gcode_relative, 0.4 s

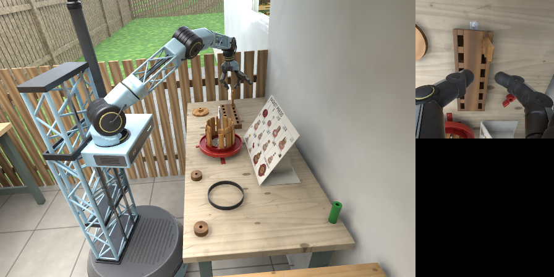R 564 739 191, 7 1 -100, 98 21 7, 32, tips 0 -29 176, 30 125 157, 0 26 178, -30 125 157. Base. Camera 641 -891 829, -14 83 -54, 99 12 -6

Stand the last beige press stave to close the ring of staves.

G91 G1 X6.8 Y24.0 Z-4.9 A-0.1 B0.1 C-1.3 S31.8
